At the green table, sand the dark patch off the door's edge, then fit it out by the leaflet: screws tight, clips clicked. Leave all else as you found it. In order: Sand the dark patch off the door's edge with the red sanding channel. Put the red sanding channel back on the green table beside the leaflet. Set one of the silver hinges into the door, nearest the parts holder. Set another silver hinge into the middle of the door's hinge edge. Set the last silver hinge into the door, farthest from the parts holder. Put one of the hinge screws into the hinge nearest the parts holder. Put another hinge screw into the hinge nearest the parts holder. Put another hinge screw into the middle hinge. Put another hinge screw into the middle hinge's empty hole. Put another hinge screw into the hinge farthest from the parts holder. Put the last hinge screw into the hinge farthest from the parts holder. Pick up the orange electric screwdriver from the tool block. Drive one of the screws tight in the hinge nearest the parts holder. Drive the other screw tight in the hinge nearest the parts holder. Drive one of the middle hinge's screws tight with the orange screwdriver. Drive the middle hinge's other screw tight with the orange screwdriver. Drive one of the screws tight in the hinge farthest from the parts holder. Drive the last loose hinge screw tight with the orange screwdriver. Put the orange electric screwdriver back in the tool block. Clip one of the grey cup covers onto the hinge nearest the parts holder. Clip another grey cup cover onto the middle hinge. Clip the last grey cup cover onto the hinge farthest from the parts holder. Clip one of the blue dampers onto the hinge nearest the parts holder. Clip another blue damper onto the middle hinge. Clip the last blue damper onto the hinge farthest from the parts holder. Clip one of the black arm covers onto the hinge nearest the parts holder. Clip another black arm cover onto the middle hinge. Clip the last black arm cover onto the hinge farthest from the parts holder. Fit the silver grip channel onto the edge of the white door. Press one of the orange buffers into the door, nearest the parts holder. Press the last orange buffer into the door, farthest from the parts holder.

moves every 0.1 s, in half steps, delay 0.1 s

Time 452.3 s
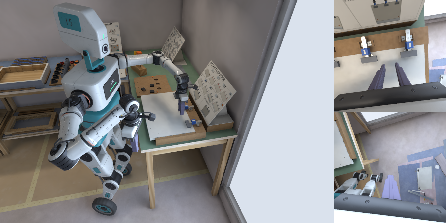C540 R467692406500600500481500402000e410658371 L526738530500600500522500402036e485667595

hold
L500500500500500500500
hold
hold
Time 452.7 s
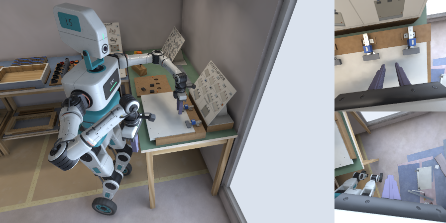C540 R467693406500600500481500402000e410658371 L524738531500600500522500402036e485667595

B501500498
B500500488
B497500472
R498500498 L500500496 B495500457
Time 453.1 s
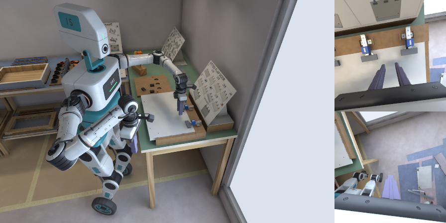C540 R461693402500600500475500403000e404658370 L525738523500600500516500401036e488667591

R496500496 B494500451
R498500498 B495500456
B496500470
B499500487
